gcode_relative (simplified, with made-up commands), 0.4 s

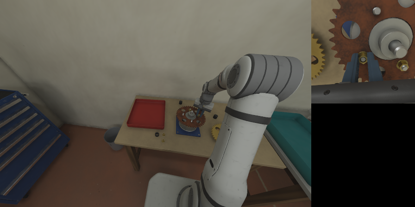R 551 -55 147, 1 0 -100, 40 92 0, 14. Base. Head 10 42. Camera 6 165 703, 73 13 -67, 18 -98 0

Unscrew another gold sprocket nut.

G91 G1 X-0.2 Y0.2 Z0.4 A-0.1 B0.0 C-2.6 S29.1
